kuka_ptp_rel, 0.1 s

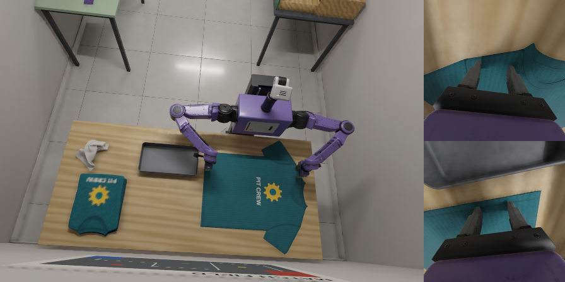R joints 111 92 65 137 -60 -106 -10, 344 -317 828, 0 0 -100, -100 1 0, 56. L joints 126 87 49 136 -60 -104 -9, 352 304 828, -1 0 -100, 100 -1 -1, 56. Torso joints 642. Base. Camera 841 -426 2479, -38 7 -92, -5 99 10

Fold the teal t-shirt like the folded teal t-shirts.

R: PTP_REL {A1 -0.25, A2 -0.09, A3 -0.39, A4 -0.10, A5 -0.73, A6 0.63, A7 -0.27}
L: PTP_REL {A1 -0.31, A2 -0.14, A3 -0.35, A4 -0.09, A5 -0.74, A6 0.69, A7 -0.25}
